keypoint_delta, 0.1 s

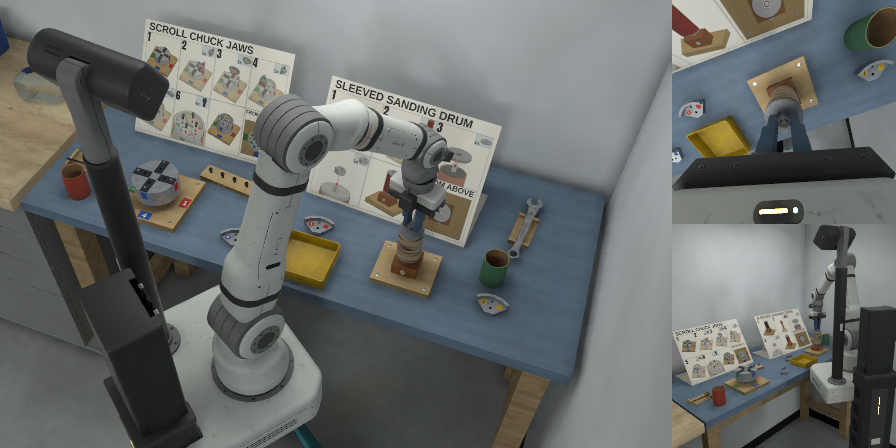R 181 1174 1041, 0 100 0, 79 0 -62, 16. Base. Camera 2203, 1 75 66, 100 -1 0

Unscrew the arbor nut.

R500500500509501481492500519 B500500500
